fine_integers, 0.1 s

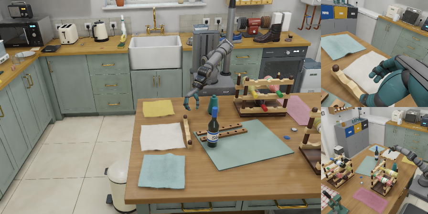R 637 -184 149, 47 13 -87, 27 -96 0, 34, tips 13 16 104, 20 62 105, 5 63 105. Base. Camera 1898 -340 908, -86 -2 -51, 0 100 -4
63678,-18360,14916,-29453,-3973,-7754,3367,1295,1615,10444,1977,6222,10525,494,6263,10493,0,0,0

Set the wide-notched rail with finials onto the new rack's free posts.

64587,-21749,9584,-30158,-1446,-8005,3394,1302,1590,10445,1974,6227,10523,500,6254,10485,2,-15,0
